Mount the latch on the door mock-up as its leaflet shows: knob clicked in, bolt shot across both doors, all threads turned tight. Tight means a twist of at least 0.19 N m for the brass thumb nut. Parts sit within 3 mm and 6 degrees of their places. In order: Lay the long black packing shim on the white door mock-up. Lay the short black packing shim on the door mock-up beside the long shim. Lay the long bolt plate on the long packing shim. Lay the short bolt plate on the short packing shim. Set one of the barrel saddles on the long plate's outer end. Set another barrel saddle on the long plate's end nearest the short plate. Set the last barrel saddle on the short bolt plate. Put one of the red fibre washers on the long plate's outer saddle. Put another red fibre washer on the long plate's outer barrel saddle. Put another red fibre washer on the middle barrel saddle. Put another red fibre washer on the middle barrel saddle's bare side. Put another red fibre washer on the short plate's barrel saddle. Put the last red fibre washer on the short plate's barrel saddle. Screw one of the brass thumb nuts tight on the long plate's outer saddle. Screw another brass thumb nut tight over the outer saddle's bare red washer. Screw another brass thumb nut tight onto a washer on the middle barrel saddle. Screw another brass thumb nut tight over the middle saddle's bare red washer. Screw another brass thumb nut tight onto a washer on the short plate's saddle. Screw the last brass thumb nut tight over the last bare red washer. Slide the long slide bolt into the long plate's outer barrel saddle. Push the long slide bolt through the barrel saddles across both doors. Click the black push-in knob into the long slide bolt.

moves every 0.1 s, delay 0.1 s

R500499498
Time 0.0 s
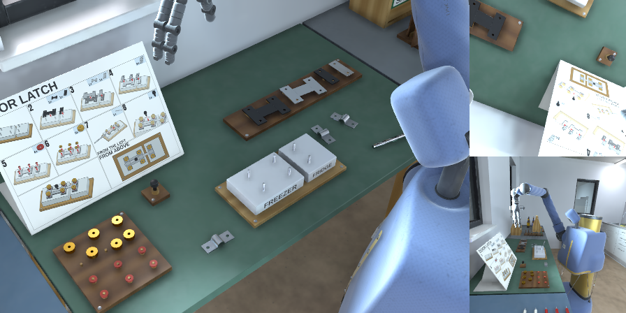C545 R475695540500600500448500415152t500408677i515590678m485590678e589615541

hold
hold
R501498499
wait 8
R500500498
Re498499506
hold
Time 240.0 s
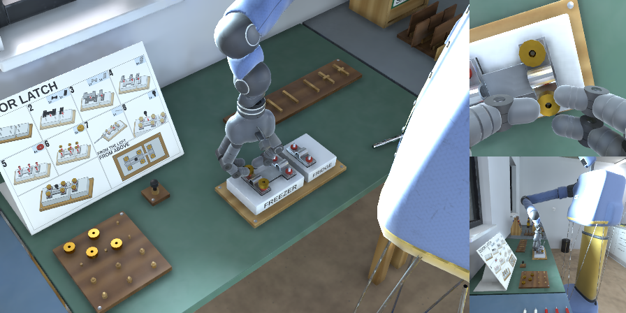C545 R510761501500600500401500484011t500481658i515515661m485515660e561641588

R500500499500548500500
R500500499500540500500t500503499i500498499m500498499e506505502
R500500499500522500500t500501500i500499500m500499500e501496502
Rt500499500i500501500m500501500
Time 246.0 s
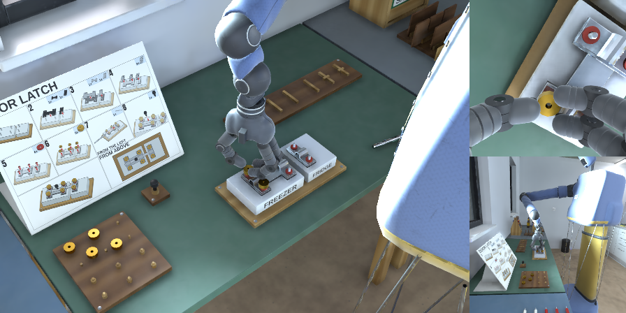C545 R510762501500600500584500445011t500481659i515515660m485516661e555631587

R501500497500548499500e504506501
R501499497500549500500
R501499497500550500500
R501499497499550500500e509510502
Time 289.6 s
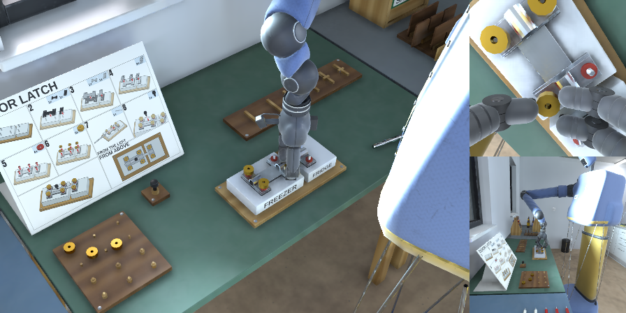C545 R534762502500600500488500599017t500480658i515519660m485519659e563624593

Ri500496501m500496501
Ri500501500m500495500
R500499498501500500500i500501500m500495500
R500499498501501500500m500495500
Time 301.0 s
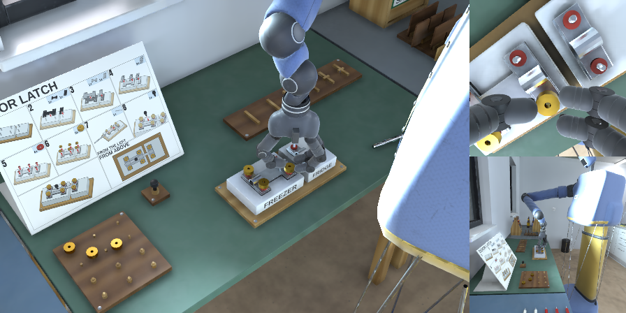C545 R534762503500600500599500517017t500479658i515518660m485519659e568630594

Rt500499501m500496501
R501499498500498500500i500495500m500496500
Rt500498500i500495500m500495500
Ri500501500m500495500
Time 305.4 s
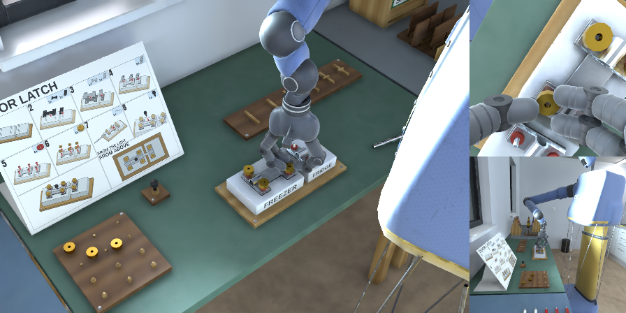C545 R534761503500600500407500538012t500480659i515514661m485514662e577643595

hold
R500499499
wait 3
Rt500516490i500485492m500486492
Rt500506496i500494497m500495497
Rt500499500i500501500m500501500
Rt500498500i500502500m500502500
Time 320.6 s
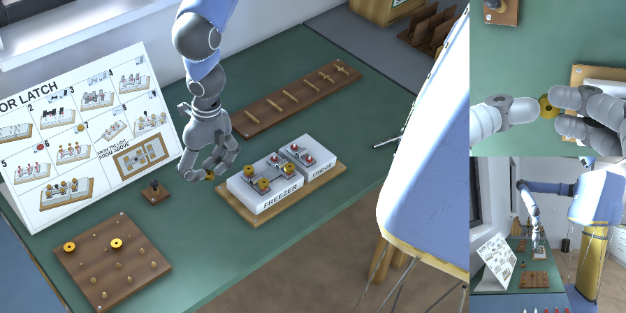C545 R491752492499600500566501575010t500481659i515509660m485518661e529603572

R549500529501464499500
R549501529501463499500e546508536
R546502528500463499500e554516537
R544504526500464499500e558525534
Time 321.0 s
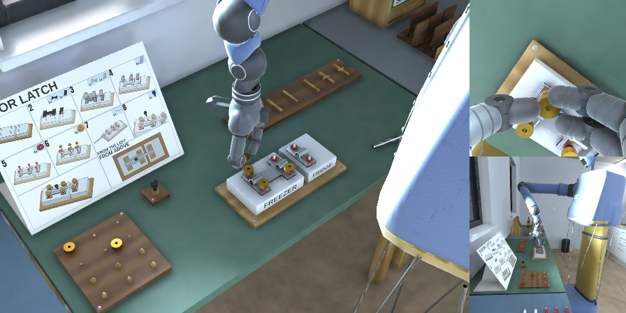C545 R512753504500600500519500598010t500481659i515509660m485518661e548607586

R537505522501466500500e553524529
R529507517501470500500
R518510510501478500500
R508509503500487499500
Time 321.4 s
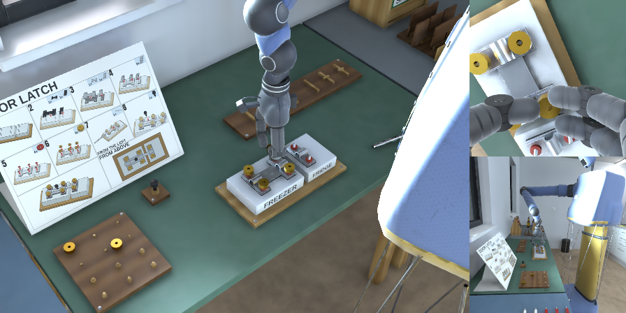C545 R524756512499600500476500597010t500481659i515509660m485518661e564614595

R503506500500494499500
Rt500505498i500498500m500494497
hold
Ri500498499
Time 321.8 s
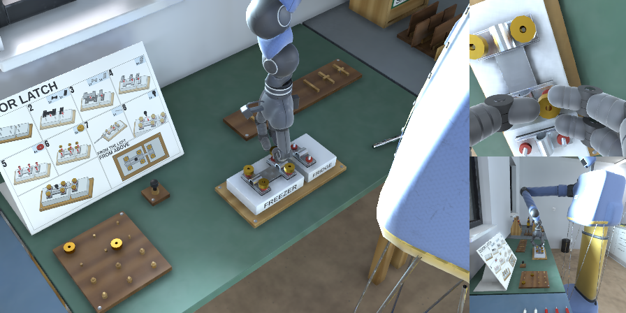C545 R525758513500600500471500596010t500481659i515509660m485518661e565615595

hold
hold
hold
R500498498
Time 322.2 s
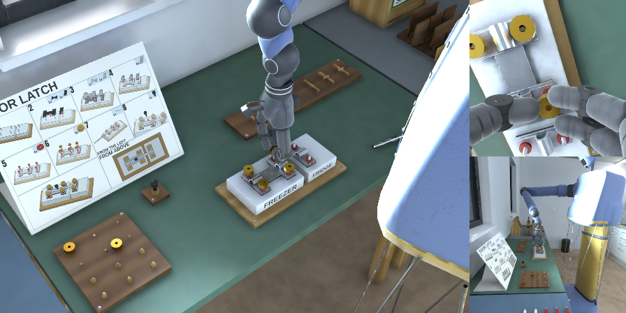C545 R525758513500600500471500596010t500481660i515509660m485518661e565615595

R500498498
hold
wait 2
R500500499
R500501499
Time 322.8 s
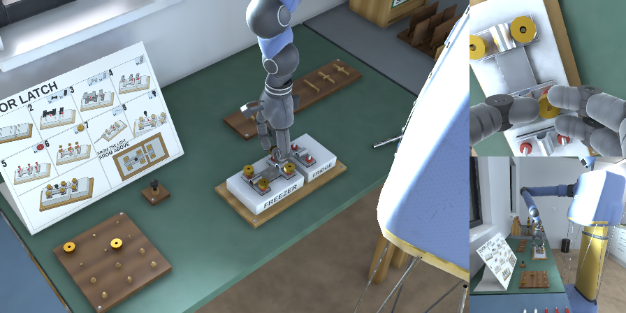C545 R525758513500600500471500596010t500481660i515509660m485518661e565615595

R501502498
R501502498
R500502499
R500503499
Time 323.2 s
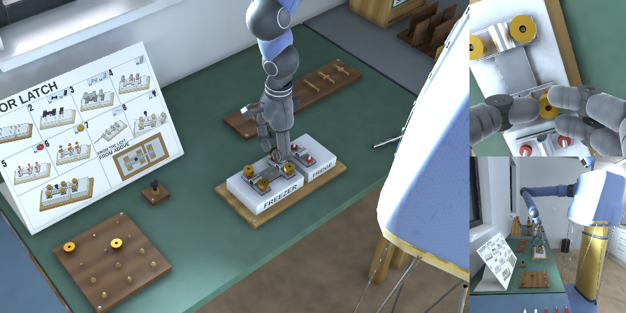C545 R525760513500600500471500596010t500481660i515509660m485518661e565616595

R500503499
R500502498
hold
Rt500506497m500493497
Rt500506496i500497499
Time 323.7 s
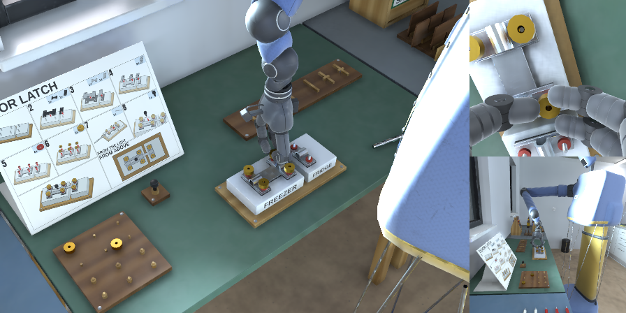C545 R525761513500600500471500596010t500481660i515509660m485518661e564616595

hold
R501500499500504501500
R502500500500511501500
R502500500500524500500
R502500499500538499500e506506502
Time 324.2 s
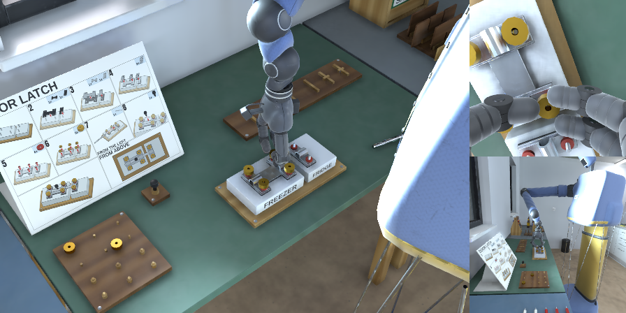C545 R525761513499600500488500599010t500481659i515509660m485518661e566618595

R502500499500548499500
R503500499500551500500
R503500498500551500500e510510503
R503500498500551500500
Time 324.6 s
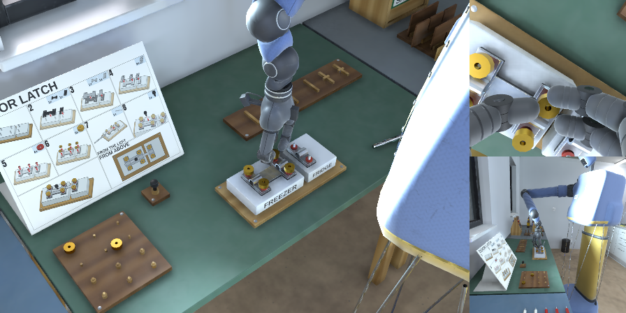C545 R525761513500600500555500583010t500481659i515509660m485518661e569621596

R502500497500551500500
R502500497500551500500e509511502
R502500497500551500500
R502500496499551500500e507507501
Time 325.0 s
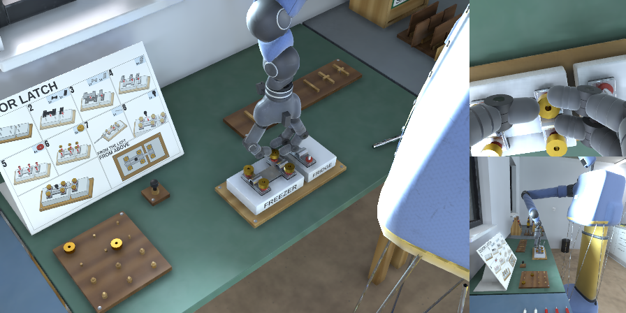C545 R525761514500600501597500524010t500481659i515509660m485518661e572625597

R501500496499551500500e508509501
R501500496500551500500e508510502
R500500496500551500500e507510501
R500500496500551500500e507510501
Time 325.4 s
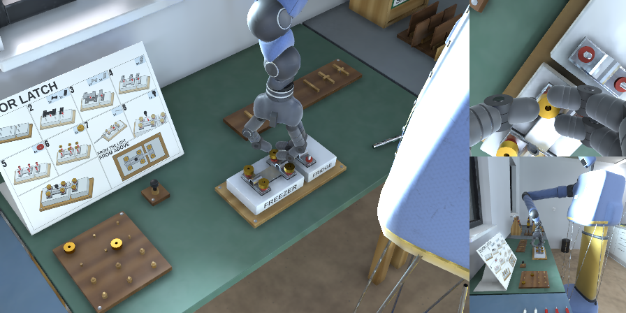C545 R526761514500600501588501453010t500481659i515509660m485518661e574628597

R499500496499551500500e508509501
R499500496499551500500e508509501
R499500496500552500500e507508502
R498500497500551500500e506509500
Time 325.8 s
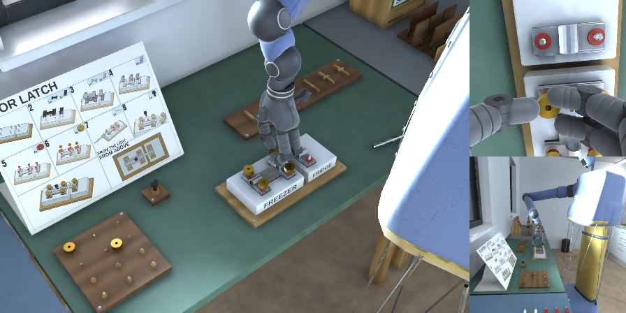C545 R526761513500600500533500406010t500481659i515509660m485518661e576631597

R498500497500550500500
R497500498500550500500
R497500498499550500500e508507501
R497500499499550500500
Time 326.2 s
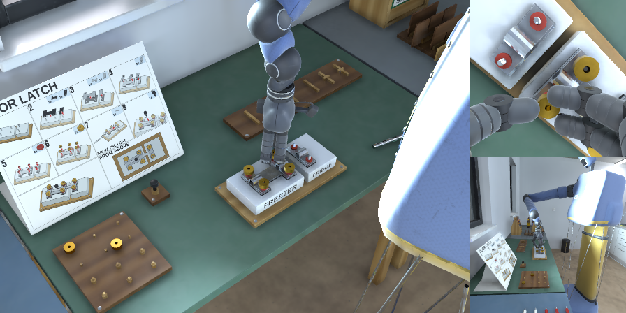C545 R526761513500600500463500407010t500480659i515509660m485518661e578634597

R497500499500551500500
R498500499500550500500e507506501
R498500500500550500500
R498500500500550500500
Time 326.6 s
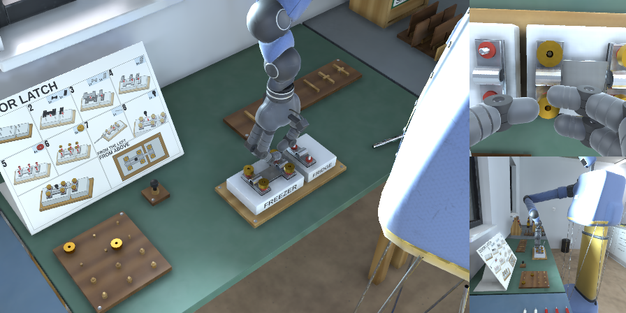C545 R526761512500600500411500455010t500480659i515509660m485517661e580637597

R498500501500551500500e508508500
R499500501500550500500
R499500501500549500500e507504501
R500500501500537500500t500503499i500499500m500497499
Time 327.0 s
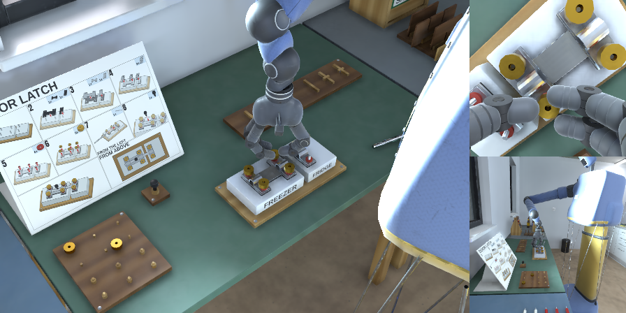C545 R525761512500600500403500525010t500480659i515508660m485517661e581640597

R500500501500518500500t500499500i500501500m500501500
Rt500498500i500502500m500502500
R501500501501501500500t500497500i500504500m500504500
Rt500496500i500506501m500505500
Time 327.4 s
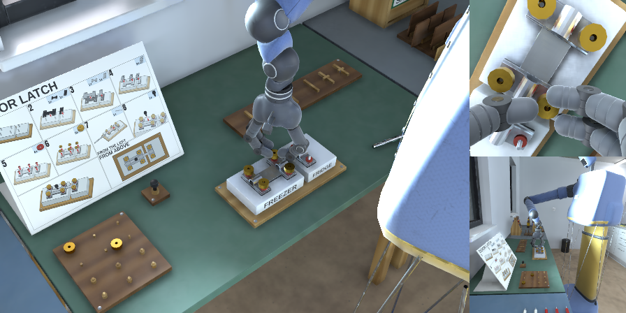C545 R525761512500600500408500540012t500479659i515508659m485519661e581641597

Ri500513501
Rt500499500i500514501m500501500
Rt500501499i500513500
Ri500504500
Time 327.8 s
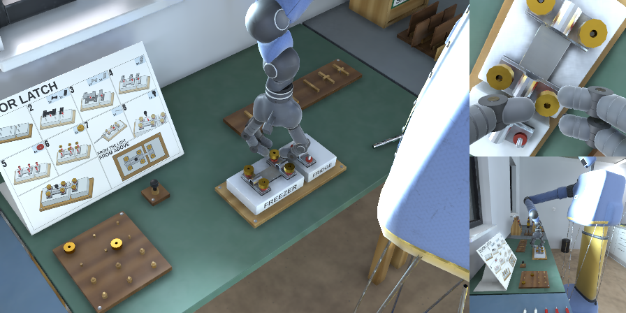C545 R525761513500600500409500540023t500476659i515522660m485522661e582640597

R500498498500488500500i500499500
R500499498500469500500
R500499498500455500500e500494502
R500499499500451500500
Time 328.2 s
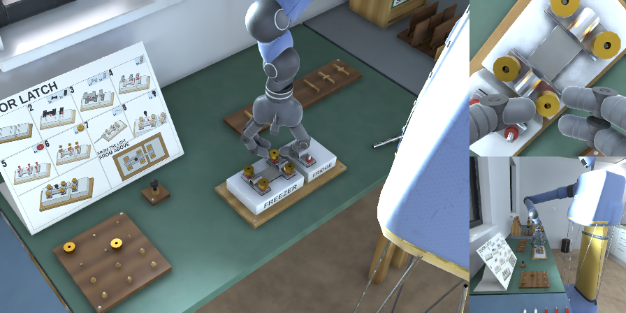C545 R525761513500600500400500503022t500477658i515522660m485522661e581639597

R500498499500450500500
R501499499500450500500e500493502
R501499499500451501500
R500498499501451501500e498492501
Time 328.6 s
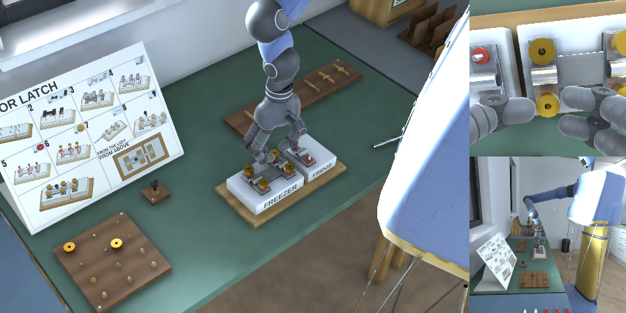C545 R525761513500600500423500436022t500477658i515521660m485522661e580637597

R500498499501451500500
R499498498500450500500
R501499498500449500500e499492501
R501499499501449500500
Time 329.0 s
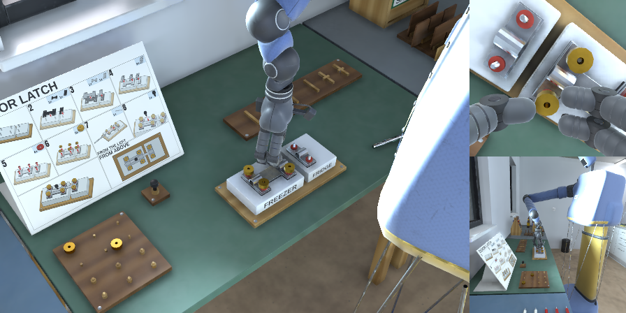C545 R525761513500600500485500401022t500477658i515521660m485522661e578634597

R500499499501450500500
R501499499500450500500e499492501
R501499498500450500500
R500498498500450500500
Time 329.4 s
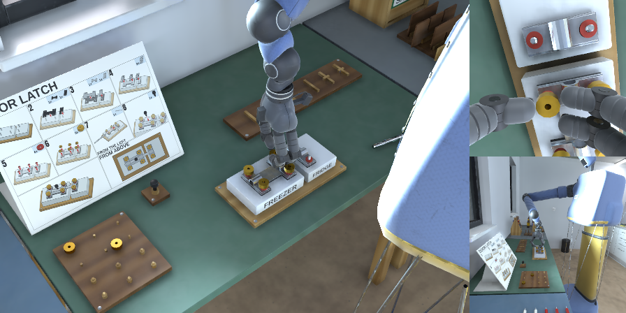C545 R525761513500600500555500417022t500477658i515521660m485522661e575630597

R500499498500449500500e498494500
R500499499500449500500
R500499499501450500500e496491501
R500498499501450501500
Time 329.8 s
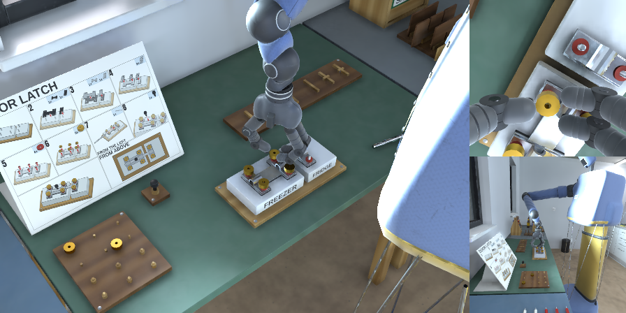C545 R525761513500600500597500476022t500477658i515521660m485522661e573627597

R500498499500450501500
R501499498500449500500e498492500
R501499498500449500500
R500498499501450500500
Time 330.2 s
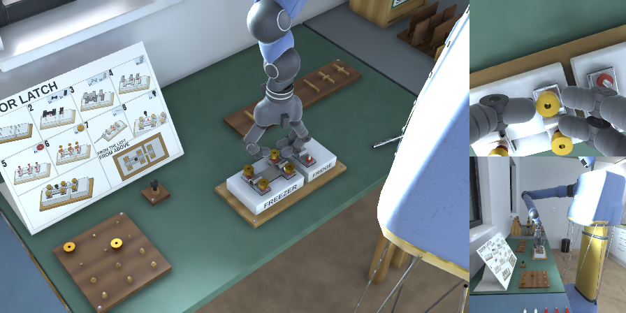C545 R525761513500600500588500548022t500477658i515521660m485522661e571624596

R500499499501450500500e496492500
R500499498500450500500
R500499498500450500500e496490500
R500498499500450500500t500502500i500499500m500498499
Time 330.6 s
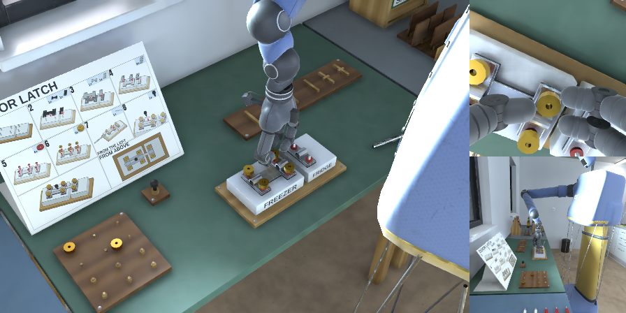C545 R525761513500600500533500594022t500477658i515521660m485522661e568620596

R500498499500449500500i500498500
R501499499500450500500i500499500m500498499e496490499
R501499499501450500500i500499500
R500498498500462500500t500504500i500495500m500495500
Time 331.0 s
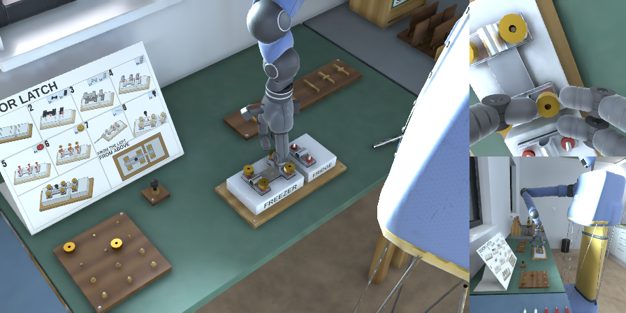C545 R525761513500600500461500592018t500479658i515520660m485520660e564616594

R500498498500482500500
Rt500504500
Rt500499500i500495500m500500501
R501499500500512500500
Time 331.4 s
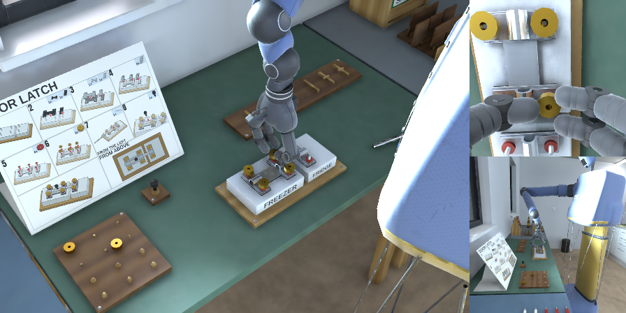C545 R525761513500600500447500585013t500481659i515515660m485517660e564615594

R500499500500531500500i500495500
R501499499500545500500t500502499i500501500m500498499e509508503
R501499498500549500500t500504498i500500499m500497498
R502499498500549500500t500506497i500499498m500495497
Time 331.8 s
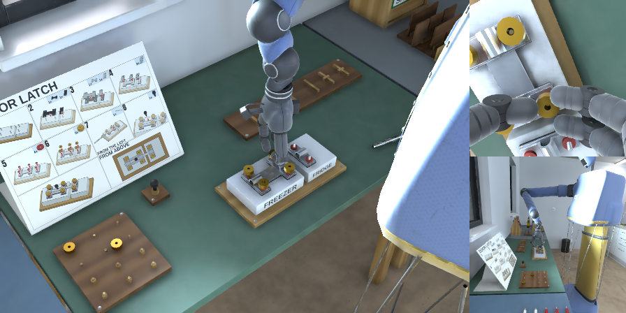C545 R525761513500600500499500600012t500480659i515512660m485517661e566618595

R502499498500549500500t500506497i500497498e509509503
R502499498500550500500m500494497
R502499498500549500500t500506497
R502499498500549500500e509508503
